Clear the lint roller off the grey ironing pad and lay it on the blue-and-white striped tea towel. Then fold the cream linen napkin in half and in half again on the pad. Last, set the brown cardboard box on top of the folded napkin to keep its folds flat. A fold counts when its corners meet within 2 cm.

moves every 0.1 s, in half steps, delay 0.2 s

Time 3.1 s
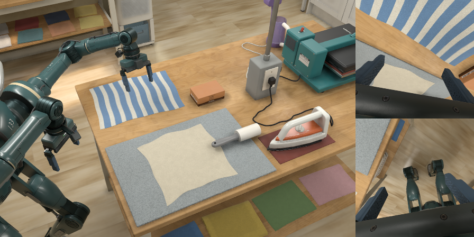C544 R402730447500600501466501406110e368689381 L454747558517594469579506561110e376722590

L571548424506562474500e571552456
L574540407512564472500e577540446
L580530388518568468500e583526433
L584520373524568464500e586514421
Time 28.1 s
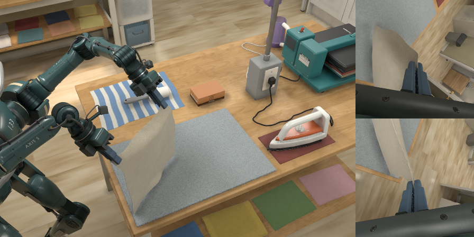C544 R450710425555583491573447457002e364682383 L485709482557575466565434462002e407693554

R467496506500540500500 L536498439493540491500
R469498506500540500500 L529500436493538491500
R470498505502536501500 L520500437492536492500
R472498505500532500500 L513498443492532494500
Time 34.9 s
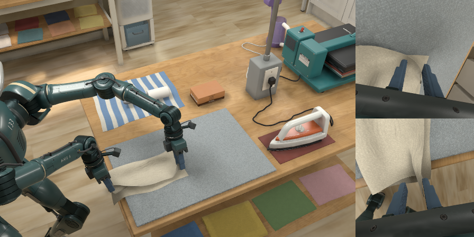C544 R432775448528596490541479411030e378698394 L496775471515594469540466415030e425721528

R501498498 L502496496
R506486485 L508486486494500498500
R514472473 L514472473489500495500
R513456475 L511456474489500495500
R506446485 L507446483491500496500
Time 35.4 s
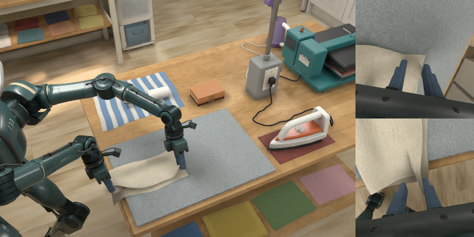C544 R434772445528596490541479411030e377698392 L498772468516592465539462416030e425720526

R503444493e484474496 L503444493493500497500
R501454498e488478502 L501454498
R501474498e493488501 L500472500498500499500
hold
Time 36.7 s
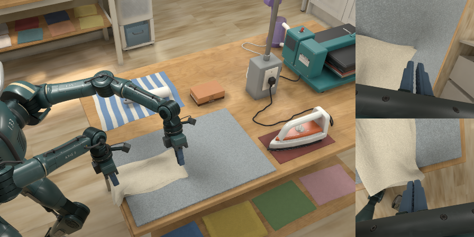C544 R441765444518598489542482411000e379699397 L496766466517592464539460417002e425717527

R509544499499502508500 L492538499
R497538497 L496528500
R493530495 L499516502
R493522495 L500512500
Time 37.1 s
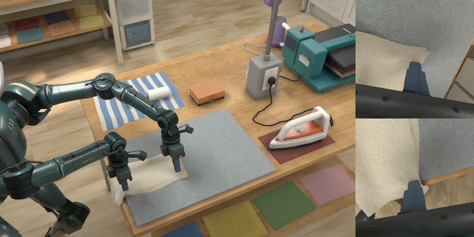C544 R446775445505599487542486410000e384711407 L493776466514594469540466415000e425721527

R494512498
R498504499 L500502500
hold
hold
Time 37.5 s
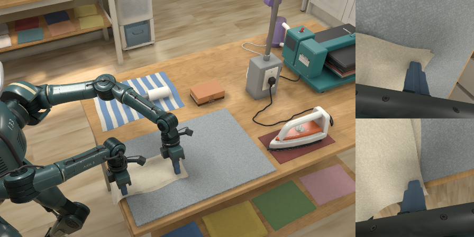C544 R445780445506599487542486410000e384713405 L493779466514594469540465415000e425722528

hold
R500502506 L500502504
R499502513e500498511 L500502511
R497502518e500496515 L499502513
R497502518 L501502513
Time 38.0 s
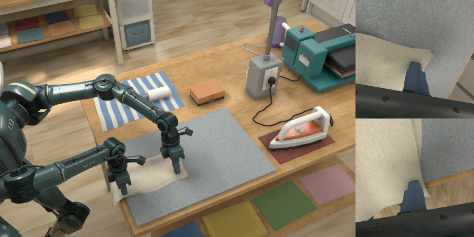C544 R445780445506599487541486410000e385713405 L493779466514594469540465415000e425722528

R498502514 L500502511
R500502511 L501502509
hold
R500502504
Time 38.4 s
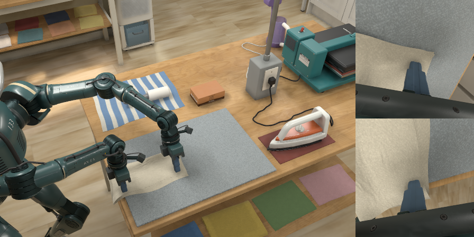C544 R444780448506599487541486410000e385712408 L493779469514594468540465415000e425722530

hold
hold
R500478500500498496530 L500484500500500500530
R496454498500498489500 L500464500
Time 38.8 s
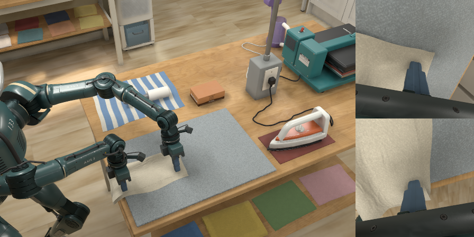C544 R444780449506599487541486410000e385712408 L493779469514594468540465415000e425722530

R486434492499494482500 L494442500499496497500e493464510
R472430484499490476500 L487434499497492497500
R462432482500486474500e459422437 L486436498496490498500
R462444482500486478500e459434443 L486444498496492498500
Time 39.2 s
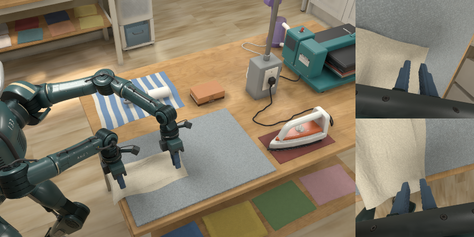C544 R441768447518597487544480412029e381701400 L492769469516593468542464416026e424716533

R474468489501492487500 L490466498
R491488496 L497488501498498499500
hold
hold
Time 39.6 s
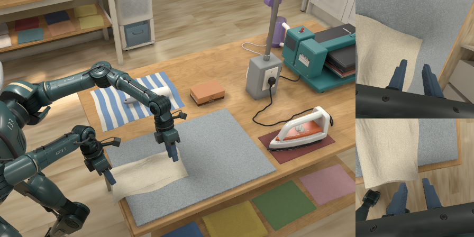C544 R435760445530595489547476415030e375692393 L490761469518593467544463419030e422712535

R499500497495488496540 L478498501498490499540
R500500496492476492500 L456496507496478498500
R496498494489466489500 L438492513493468497500
R496496494488462486500 L430492512490464498500
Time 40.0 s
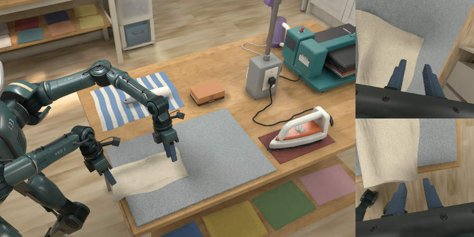C544 R436760445532594489551473418036e375692392 L487761469521592467549462421037e422712537

R497496492487460484500e483484480 L426494510490462498500e466476560
R498498495487460484500 L424494511492462499500
R497498492487462486500 L424492511492462499500
R497498492487462486500 L425494512492462499500
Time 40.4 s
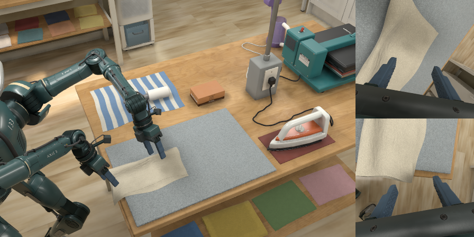C544 R435760443545589492568461438070e372690388 L473759472532590469566456439070e415708551

R499500493487460486500 L426496510493462497500
R498502495487460486500 L430498507493462497500
R501506498492460483500 L436504501492462492500e489478500
R502510501498460484500 L442510493495462487500e501476481
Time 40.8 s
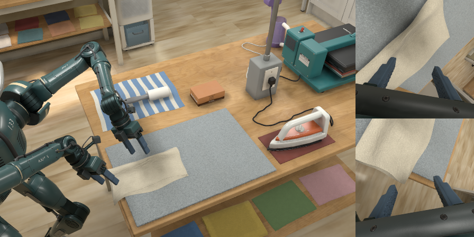C544 R435759442556583498577448464070e369689382 L457758475542587474578451462070e410705559

R503514503500460485500 L447514486499462482500
R505516504501460483500e490518463 L451518483499460482500
R505518504501458483500 L452520484497460481500
R503518503501458483500 L453520482498460480500
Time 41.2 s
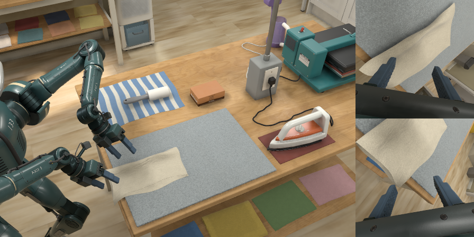C544 R435762442564576514577437488070e366691375 L445760473558581486579441486070e410701556

R505518504501460483500 L453520482498460480500
R505518504501460483500 L453520482498462480500
R503516503500458485500 L457520484498462480500e518496380
R499518502503460484500 L459520485498462480500
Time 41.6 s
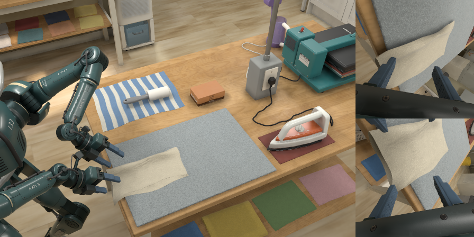C544 R436765443566567534569428510070e364697367 L435764470571571503570429509070e416697537

R486530496506470476500 L451530482502472475500e499506358
R473546491510484472500 L447542477509484469500e476500331
R471558488513494469500 L457552479513492469500e455504329
R478566491515498469500 L474554489512498471500e449518354
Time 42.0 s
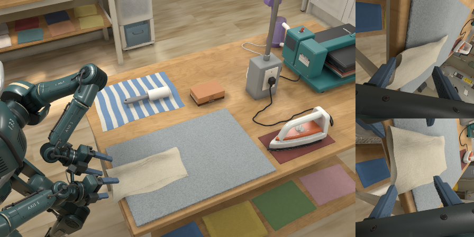C544 R434771443564556552552418524070e362707359 L425770466580557520553418523070e419697510

R504564502510500476500 L503548503509500478500e469526413
R526552511506500485500 L527536514505500487500e491524466
R539528521 L540520519502500494500
R537510520 L538506518
